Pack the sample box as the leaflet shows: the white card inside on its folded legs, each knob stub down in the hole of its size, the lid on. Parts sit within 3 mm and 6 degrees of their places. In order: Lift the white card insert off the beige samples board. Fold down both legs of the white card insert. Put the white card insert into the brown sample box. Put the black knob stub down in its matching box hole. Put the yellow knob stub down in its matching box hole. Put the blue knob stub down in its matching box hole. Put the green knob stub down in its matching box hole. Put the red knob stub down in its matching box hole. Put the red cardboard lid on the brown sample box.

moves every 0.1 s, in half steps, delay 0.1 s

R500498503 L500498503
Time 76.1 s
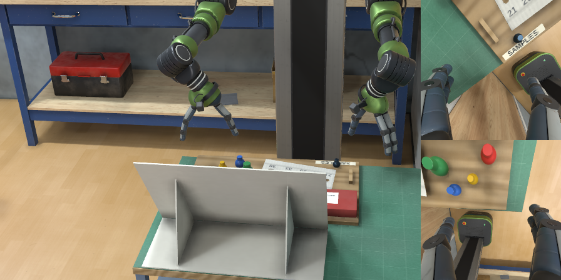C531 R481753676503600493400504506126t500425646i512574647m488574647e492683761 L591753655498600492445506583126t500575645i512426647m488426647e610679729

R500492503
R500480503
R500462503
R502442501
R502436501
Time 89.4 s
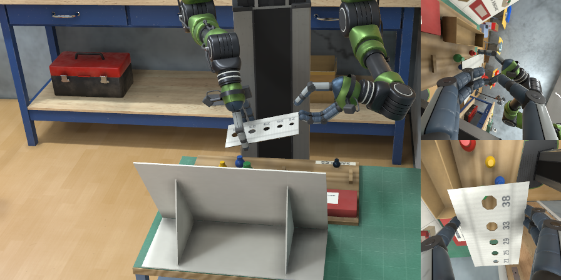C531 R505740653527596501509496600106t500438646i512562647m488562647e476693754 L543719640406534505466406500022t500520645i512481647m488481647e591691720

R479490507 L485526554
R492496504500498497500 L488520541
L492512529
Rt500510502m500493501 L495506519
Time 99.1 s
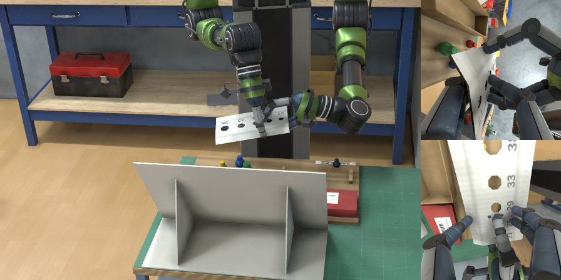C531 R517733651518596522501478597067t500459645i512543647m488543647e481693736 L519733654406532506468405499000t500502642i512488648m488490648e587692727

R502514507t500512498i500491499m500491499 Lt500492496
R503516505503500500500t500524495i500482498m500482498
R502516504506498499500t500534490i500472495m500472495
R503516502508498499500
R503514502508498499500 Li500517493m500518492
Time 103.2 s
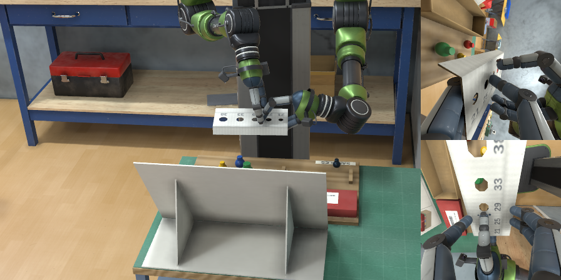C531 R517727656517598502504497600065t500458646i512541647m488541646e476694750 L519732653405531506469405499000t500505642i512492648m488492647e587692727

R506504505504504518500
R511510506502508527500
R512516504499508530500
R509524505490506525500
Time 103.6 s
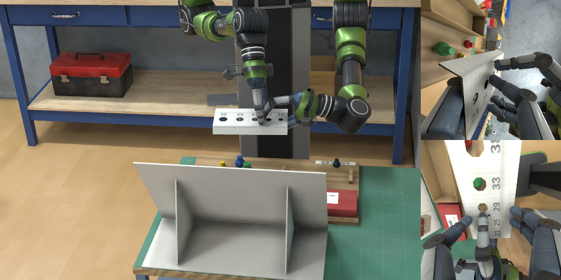C531 R517728657507600503507497600065t500458646i512541647m488541646e476694748 L519732653405531506469405499000t500504642i512492648m488492647e587692727

R505530507480504515500
R501536508475502509500i500499500
R498538509476500504500t500499500 Lt500489494i500513494m500518492
R498532509483500502500 Lt500491495i500515493m500520491
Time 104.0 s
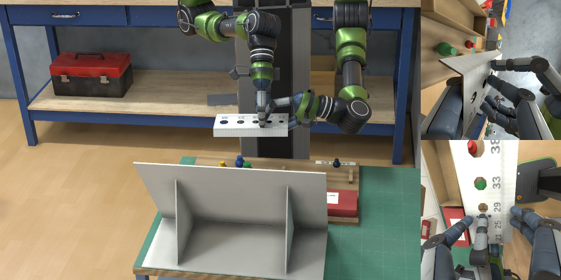C531 R518732657498600492510508599065t500459645i512542647m488541646e475694749 L519733653405531506469405499000t500501641i512489649m488488648e587692726

Rm500499501 Lt500494497i500519491m500520491
Rt500498500i500499500
R499516502
hold
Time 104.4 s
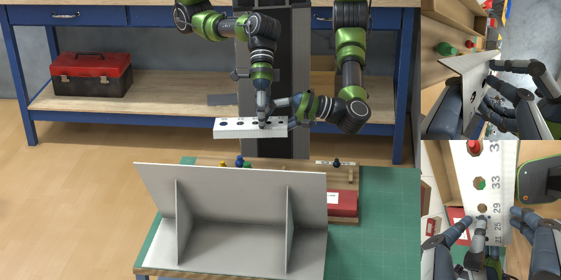C531 R518733657498599486509514599065t500458645i512541646m488541646e472693752 L519733653405531506469405499000t500500641i512488649m488487649e586692726

Rt500499501
Rm500499501
hold
Rt500501501
Rt500512499i500491500m500491500
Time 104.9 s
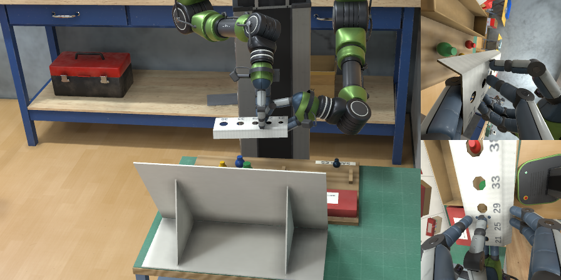C531 R518733657498599486509514599065t500458645i512541646m488540646e472693753 L519733653405531506469405499000t500500641i512488649m488487649e586692726

R500514503500500500500t500525495i500481497m500481497
Rt500535490i500473495m500473495
R501512506499500502500t500531491i500476495m500476495 Lm500519492
R501512506499500502500t500522494i500479496m500479496 Li500521491m500517493
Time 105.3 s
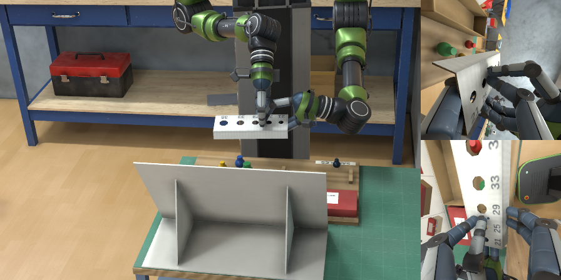C531 R518733657498599484509516598041t500472642i512531645m488531645e472693753 L519733653405531506469405498000t500501641i512486649m488490648e586692726

R502510507497500500500t500515498i500487498m500487498 Li500523490m500514494
R502510507497500500500t500508500i500494500m500495500
R501510506497500500500t500505501i500498501m500499501
R502510504497500500500t500502501i500500501m500500501
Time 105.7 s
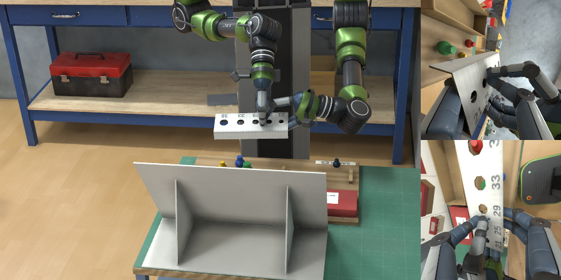C531 R518733657497598482509519598032t500474643i512524645m488524645e471693754 L519733654405531506469405498000t500501641i512486649m488491647e587692727

R500512503497500500500t500501501i500501501m500501501
R500512503497500500500t500501500i500501500m500501500
R500514503497498500500t500500501i500501500m500501500
R500516500494498501500m500501500
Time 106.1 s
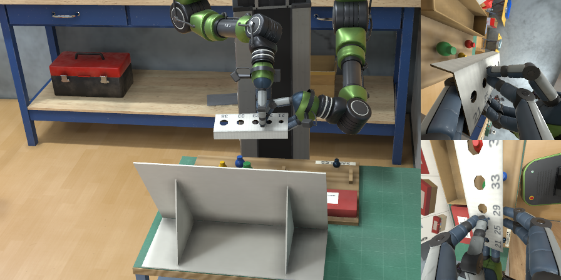C531 R518734657497598479510522597038t500472644i512528646m488527646e471693754 L519733653405531506469405498000t500501641i512486649m488491648e587692726

R500516500492498501500t500500501
R500518500492500501500i500499500 Lt500493496m500513494
R499516502494500501500i500499500
R499516502497500500500t500500501i500499500
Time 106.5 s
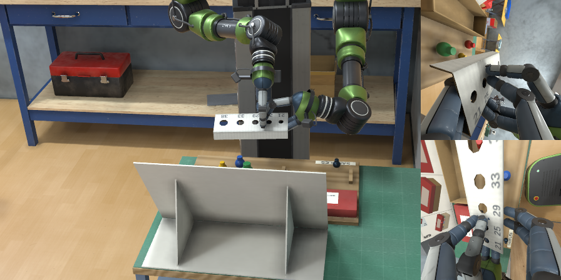C531 R519734656496596473509527596042t500470645i512529646m488529646e469693756 L519733653405531506469405498000t500501641i512486649m488491648e587692726

Ri500499500m500499500 Lm500512495
hold
Ri500499500
hold
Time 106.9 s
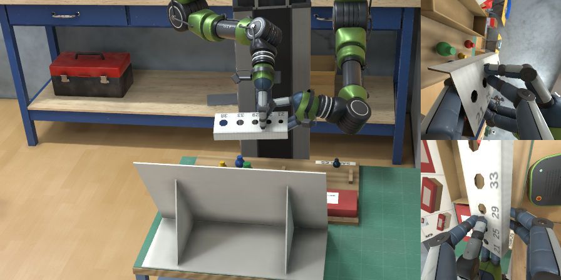C531 R519735656496596471509529595042t500470645i512530646m488529646e469692756 L519733653405531506469405498000t500501641i512485650m488492647e587692726

Rm500500501
hold
hold
R497508500510500500500i500499500m500500499 Lt500492496i500524489m500510496
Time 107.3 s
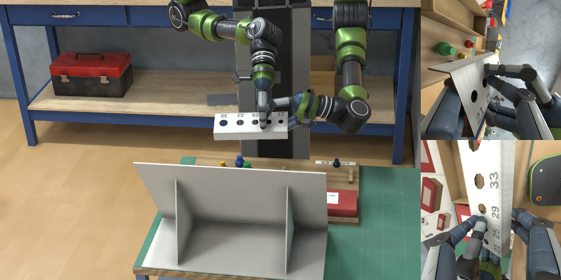C531 R519735656496596471509529595042t500470645i512530647m488530647e468692756 L519733653405531506469405498000t500501641i512485650m488492647e587692726

R497506498518500499500m500500499
R496504492528500497500t500499500i500501500m500501500
R496502489535500497500t500498500i500502500m500502500
R497498488541500497500t500496500i500502500m500503500
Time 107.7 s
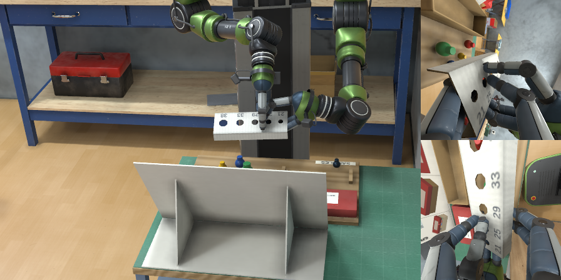C531 R518735655497598482509518598045t500470645i512533647m488532647e472693753 L519733653405531506469405498000t500501641i512484650m488492647e586692726

R498496486541500497500t500495501i500502500m500503500
R497494488538500497500t500489501i500507500m500509500 Lm500507498
R497494490531500496500t500479500i500516499m500518499
R498494493521500499500t500468499i500525498m500526498
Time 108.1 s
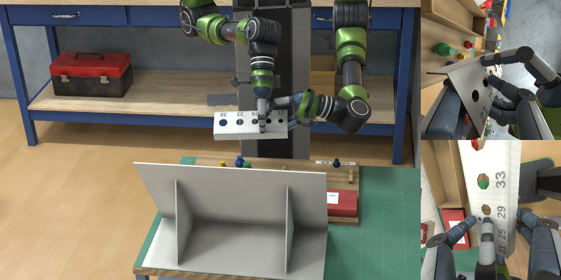C531 R518734654499600500510500600060t500464645i512541647m488540647e477694746 L519732653405531506469405498000t500503642i512484650m488494647e587692726

Rt500470497i500523497m500524497 Li500527488m500505498
Rt500488499i500517497m500517497 Li500522490m500506497
Rt500502501i500504499m500505499 Lt500489494i500516492m500511495
Rt500507502i500494501m500495501 Li500514493m500514494
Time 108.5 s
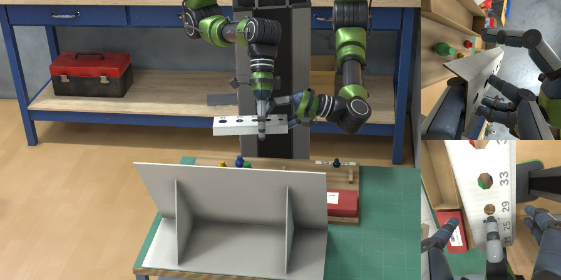C531 R518734653499600507510493599114t500435644i512566645m488566645e480694741 L519732653405531506469405499000t500503642i512492647m488489649e587692727

Rt500506501i500491502m500491502
R500500503498500499500t500506501i500491502m500491502
R500500503493498499500t500513500i500486501m500486501
R499500504486494499500t500513500i500486500m500487500
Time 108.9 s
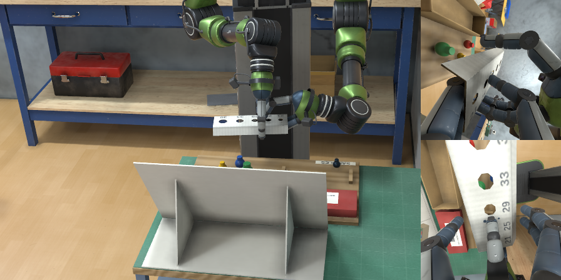C531 R518734653499600506510494599094t500445646i512555646m488556646e480694742 L519732653405531506469405499000t500503642i512492648m488490649e587692727

R499500504480492497500t500512500i500488500m500488500
R499498504477492497500t500505500i500489500m500488500
Rt500506500i500495500m500496500
R500498503i500497500
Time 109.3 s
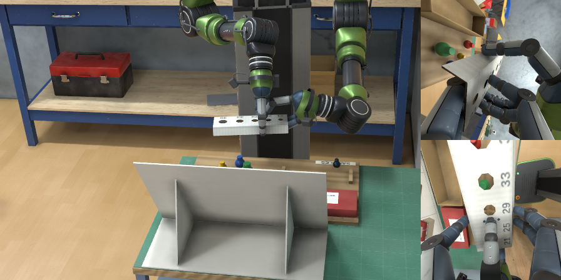C531 R518734653500600496506504600075t500454646i512545646m488545646e477694746 L519732653405531506469405499000t500503642i512492647m488489649e587692727

Rt500509499i500496500m500497500
Rt500509499i500494500m500494500 Li500513494
Rt500509499i500492500m500493500
Rt500509500i500490500m500491500
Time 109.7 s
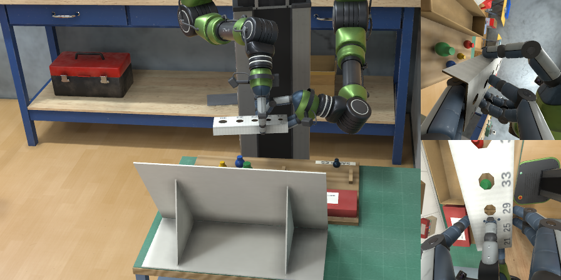C531 R518734653500600494505506600070t500458645i512544646m488545646e476694748 L519732653405531506469405499000t500503642i512492647m488489649e587692727

Rt500510499i500489499m500491499
Rt500511499i500489499m500490499
Rt500512498i500489499m500490499
Rt500514498i500488499m500489499
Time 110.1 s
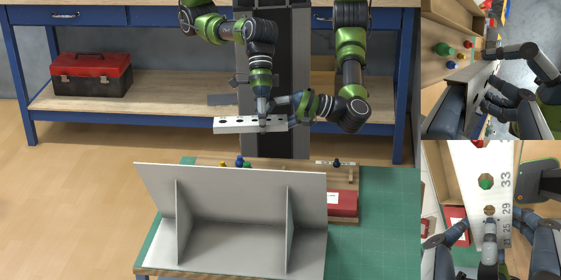C531 R518734653500600494505506600062t500461645i512540646m488540646e476694748 L519732653405531505469405499000t500503642i512492647m488489649e587692727

Rt500514498i500488499m500489499
Rt500512499i500490499m500490499 Li500512495
Rt500508499i500493499m500493499
Rt500505500i500495500m500496500
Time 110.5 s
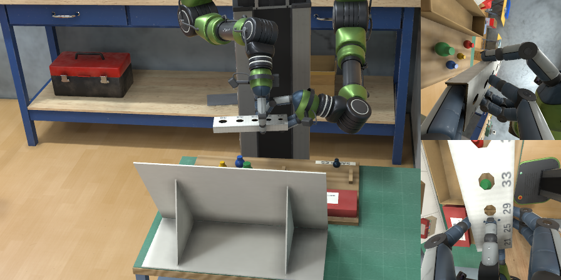C531 R518734653500600494505506600058t500463645i512538646m488538646e476694748 L519732653405531506469405499000t500503642i512492647m488489649e587692727

Rt500503500i500496500m500497500
Rt500502500i500497500m500498500
Rt500502500i500497500m500498500
Rt500502500i500498500m500498500
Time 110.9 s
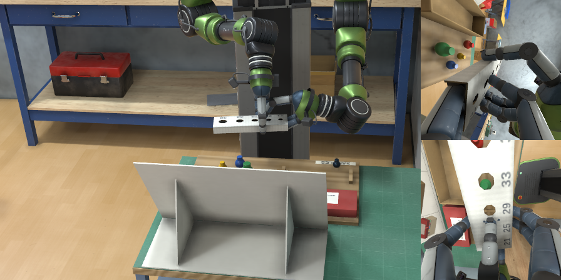C531 R518734653500600494505506600061t500461646i512539647m488540647e476694748 L519732653405531505469405499000t500503642i512492648m488489649e587692727

Rm500499500 Lt500488493i500511495
Rt500502500
Rt500504500m500497500
Rt500507499i500494499m500495499
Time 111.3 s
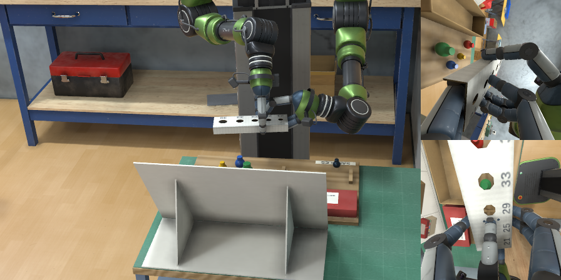C531 R518734653500600494505506600064t500460646i512541647m488541647e476694748 L519732653405531506469405499000t500503641i512492648m488489649e587692727

Rt500509499i500492499m500493499
Rt500510498i500491499m500492499 Lt500490494i500509496m500513494
Rt500508499i500492499m500493500 Lt500496498i500504499m500505498
Rt500506499i500494499m500495499 Lt500501500i500499500m500499500
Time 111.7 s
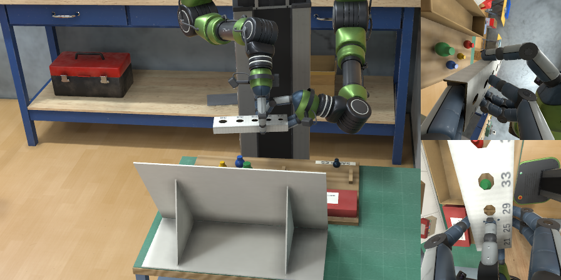C531 R518734653500600494505506600061t500462645i512540647m488540647e476694748 L519732653405531506469405499000t500503641i512492648m488489649e587692727

Rt500504500i500495500m500496500 Lt500502500i500498500m500498500
Rt500503500i500496500m500497500 Lt500503500i500497500m500497500
Rt500502500i500497500 Lt500503500i500496500m500496500
Rm500498500 Lt500512502i500490499m500490499
